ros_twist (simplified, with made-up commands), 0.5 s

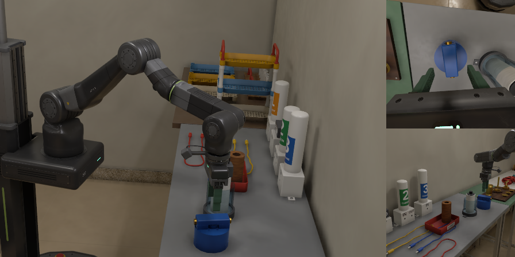R 688 -324 987, 0 0 -100, -37 93 0, 70. Camera 899 -1628 1743, -20 90 -38, 97 24 6

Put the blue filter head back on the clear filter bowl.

twist: {linear: {x: 0.003, y: 0.000, z: -0.105}, angular: {x: 0.00, y: 0.00, z: 0.02}}
gripper: {position: 0.064}
